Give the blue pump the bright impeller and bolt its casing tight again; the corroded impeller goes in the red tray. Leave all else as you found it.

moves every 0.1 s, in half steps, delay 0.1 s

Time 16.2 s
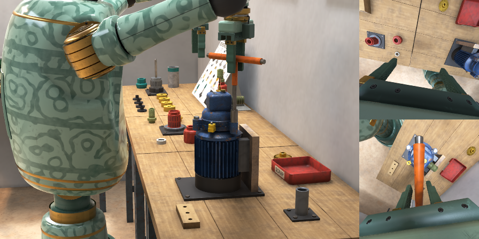C512 R540552637500600500552500585036e528503565 L518556730500600500515500401110e456508767

R524420502
R545454509
R557492523
R533524548
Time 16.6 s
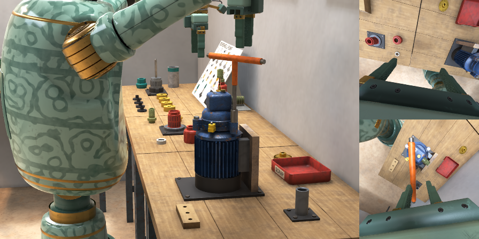C512 R547538638500600500552500585036e524495570 L517556730500600500515500401110e456508767

R493544566500500498464
R446548558
R414540531500502500500
R400522480500508500500e508518461
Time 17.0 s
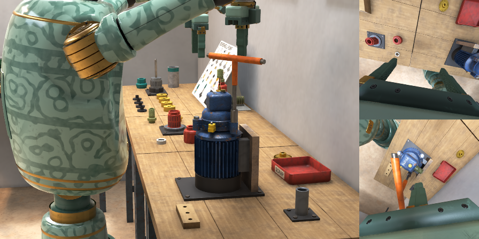C512 R540548650500600499553500585000e527499579 L518556731500600500515500401110e456508767

R405508434502516500500e504514424
R448500396502522500500
R497498382500522502500
R554498403500522502500
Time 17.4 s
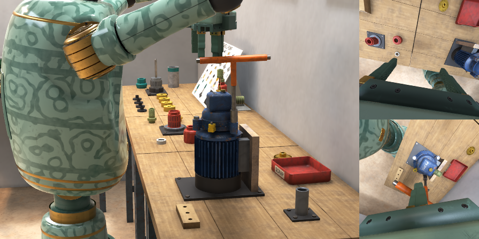C512 R529549635501600501562499578000e527501566 L518556730500600500515500401110e456509767

R596500443498522502500
R613500502498522500500
R602500557498522500500
R553500600498522500500
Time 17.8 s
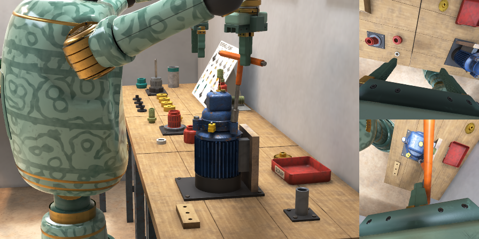C512 R548549628500600500574500567000e525502557 L518556730500600500515500401110e456509767

R499500615500520498500
R440498598501520496500
R397498558500522498500
R385498496500522498500
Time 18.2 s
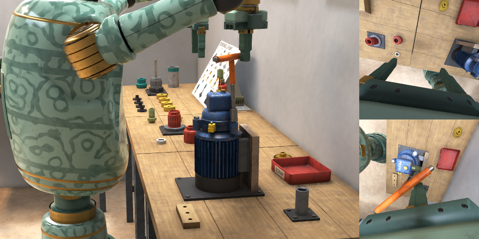C512 R544549648500600499584500555000e528502578 L518556731500600500515500401110e456508767

R400500441500522500500
R445500400502522500500e498516400
R497500382502522502500
R557500402500520502500
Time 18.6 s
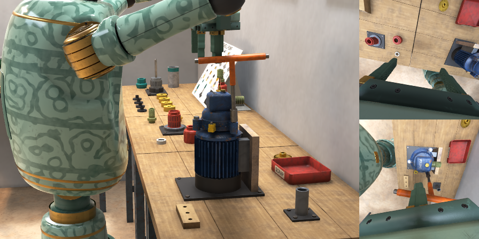C512 R529549635501600501591499541000e527503566 L518556730500600500515500401110e456509767

R597498441498522502500
R611498504498522502500
R600500559498522500500
R555502598498522498500
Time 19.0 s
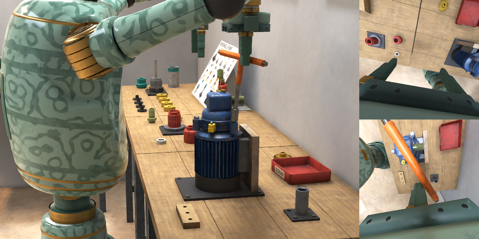C512 R550549630499600500597501524000e527504562 L518556730500600500515500401110e456508767

R502500614500520498500
R442498596500520498500
R399498559500522498500
R387500498500522498500
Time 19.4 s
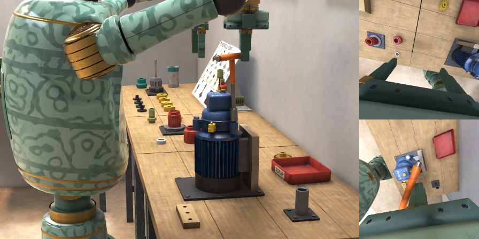C512 R541549649500600499600500508000e529503579 L518556731500600500515500401110e456508767

R400500441500520498500
R446498398502520500500e498516400
R499498382502522502500
R558500404500522502500
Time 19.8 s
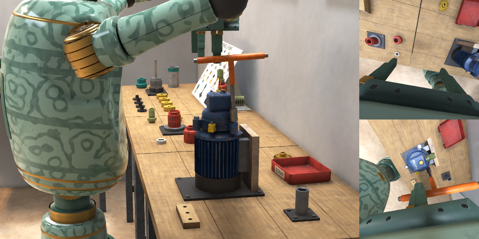C512 R528549635501600501600499494000e528505566 L517556731500600500515500401110e456508767

R598500443498522502500
R613500502498522502500
R600500557498522500500
R555500598498520498500
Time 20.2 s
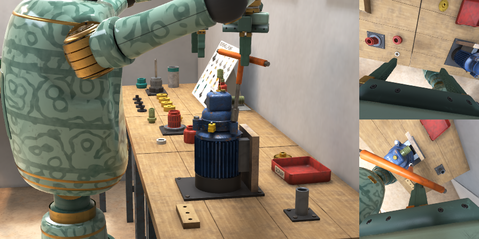C512 R548549628499600500598501478000e527506557 L518556730500600500515500401110e456508767

R499498615500520498500
R440498598500522498500
R397500558500522498500
R387500496500520498500
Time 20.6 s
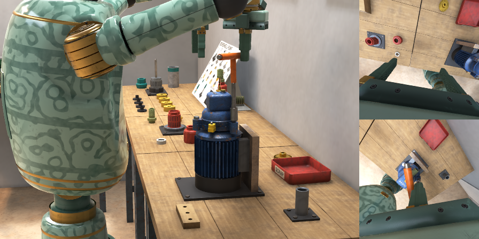C512 R544549648500600499593500463000e529505578 L518556731500600500515500401110e456508767

R400498441500520500500e504516436
R446498398502522502500
R501498383502522502500
R558500404500522502500
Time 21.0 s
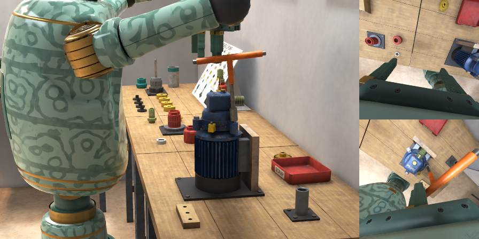C512 R529549635501600501586500449000e530508567 L518556730500600500515500401110e456508767

R596500443498522502500
R611500504498520502500
R602500557498520500500
R557500598498522498500
